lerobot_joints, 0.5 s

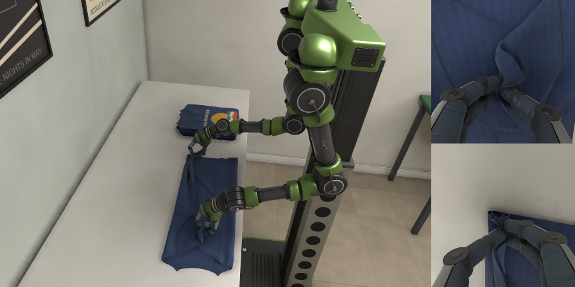R joints 11 -17 94 45 -22 125, 477 -256 36, 38 0 -93, -91 -17 -37, 0, tips 0 -4 145, 12 9 146, -12 10 146. L joints 8 -30 108 26 -31 143, 361 230 40, 20 1 -98, 96 -20 19, 0, tips 0 3 145, 12 -9 146, -12 -9 147. Torso joints 755. Base. Camera 281 1170 1175, 5 -80 -59, -99 -10 5
{"right_j1.pos": 10.7, "right_j2.pos": -17.1, "right_j3.pos": 94.4, "right_j4.pos": 44.7, "right_j5.pos": -22.4, "right_j6.pos": 124.8, "right_grip.pos": 0, "right_thumb_x.pos": 0.0, "right_thumb_y.pos": -4.4, "right_thumb_z.pos": 144.7, "right_index_x.pos": 11.5, "right_index_y.pos": 9.5, "right_index_z.pos": 145.8, "right_middle_x.pos": -11.5, "right_middle_y.pos": 10.4, "right_middle_z.pos": 146.0, "left_j1.pos": 7.5, "left_j2.pos": -30.2, "left_j3.pos": 108.1, "left_j4.pos": 26.1, "left_j5.pos": -30.7, "left_j6.pos": 143.0, "left_grip.pos": 0, "left_thumb_x.pos": 0.0, "left_thumb_y.pos": 3.0, "left_thumb_z.pos": 145.4, "left_index_x.pos": 11.5, "left_index_y.pos": -8.8, "left_index_z.pos": 146.1, "left_middle_x.pos": -11.5, "left_middle_y.pos": -8.5, "left_middle_z.pos": 146.5, "t1.pos": 755.4, "forward.pos": 0.0, "left.pos": 0.0, "turn_left.pos": 0.0}

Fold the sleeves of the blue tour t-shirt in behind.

{"right_j1.pos": 10.8, "right_j2.pos": -17.4, "right_j3.pos": 94.1, "right_j4.pos": 47.0, "right_j5.pos": -21.8, "right_j6.pos": 122.3, "right_grip.pos": 0, "right_thumb_x.pos": 0.0, "right_thumb_y.pos": 19.1, "right_thumb_z.pos": 129.2, "right_index_x.pos": 11.5, "right_index_y.pos": -8.0, "right_index_z.pos": 136.8, "right_middle_x.pos": -11.5, "right_middle_y.pos": -8.2, "right_middle_z.pos": 137.0, "left_j1.pos": 7.9, "left_j2.pos": -30.5, "left_j3.pos": 107.4, "left_j4.pos": 27.9, "left_j5.pos": -29.7, "left_j6.pos": 141.1, "left_grip.pos": 0, "left_thumb_x.pos": 0.0, "left_thumb_y.pos": -21.5, "left_thumb_z.pos": 128.4, "left_index_x.pos": 11.5, "left_index_y.pos": 9.7, "left_index_z.pos": 136.6, "left_middle_x.pos": -11.5, "left_middle_y.pos": 10.9, "left_middle_z.pos": 136.1, "t1.pos": 755.4, "forward.pos": 0.0, "left.pos": 0.0, "turn_left.pos": 0.0}
